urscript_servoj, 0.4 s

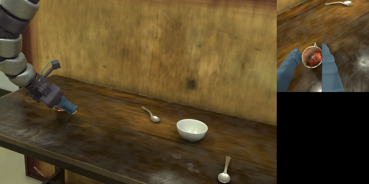R joints -54 26 31 32 -13 -24 156, 490 294 56, 67 26 -70, 36 -93 0, 74. Torso joints 316. Camera 306 -834 592, 34 86 -37, 94 -34 6
servoj([-0.9357, 0.4514, 0.5391, 0.5501, -0.2269, -0.4112, 2.7227])
rq_move(92)
set_torso([0.316])

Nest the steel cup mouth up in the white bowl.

servoj([-0.9570, 0.4514, 0.5438, 0.5465, -0.2122, -0.4070, 2.7264])
rq_move(103)
